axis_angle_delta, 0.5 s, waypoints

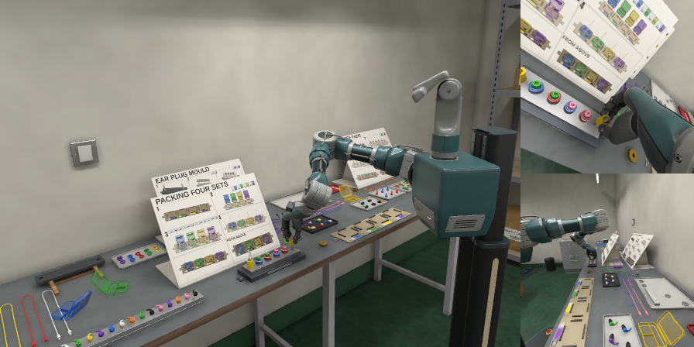R 501 -134 72, 3 -1 -100, 58 -81 2, 13, tips 15 33 124, 24 61 125, 6 61 125, -10 43 56, -22 42 51. Base. Camera 617 1096 668, -1 -96 -27, -100 2 -5

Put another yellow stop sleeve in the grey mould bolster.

position: 0.0 -0.1 -1.9; rotation: -0.11 -0.88 0.46 0.1; gripper: 1.2; thumb: 0.0 -0.1 0.0; index: 0.0 0.1 0.0; middle: 0.0 0.1 0.0; ring: 0.0 0.0 0.0; little: 0.1 0.0 0.1
base: 0.0 0.0 0.0
